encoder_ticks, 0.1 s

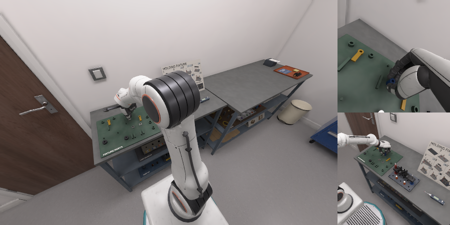R joints -11 14 112 -32 24 31, 663 108 44, -1 0 -100, 100 -7 -1, 10, tips 21 49 176, 34 80 179, 8 82 178, -14 57 86, -30 57 77. Torso joints 438. Base. Head -28 45. Camera 13 118 657, 63 -34 -70, -47 -88 0
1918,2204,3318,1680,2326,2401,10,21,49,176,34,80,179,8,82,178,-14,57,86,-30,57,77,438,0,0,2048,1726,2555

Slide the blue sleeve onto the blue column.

1919,2192,3309,1697,2348,2370,0,22,58,174,33,74,177,8,77,175,-14,58,82,-30,58,75,438,0,0,2048,1727,2555
